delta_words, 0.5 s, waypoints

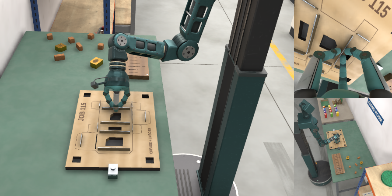R -68 821 1064, -2 100 -1, -4 1 100, 13, tips 0 -16 153, 12 7 152, -12 7 153. Base. Camera 853, 4 59 81, 100 -6 0

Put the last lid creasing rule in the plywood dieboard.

R up 37 away 3 tipaway 1 tipright 1 open 4t500500500i502501500m497501500 B500500500
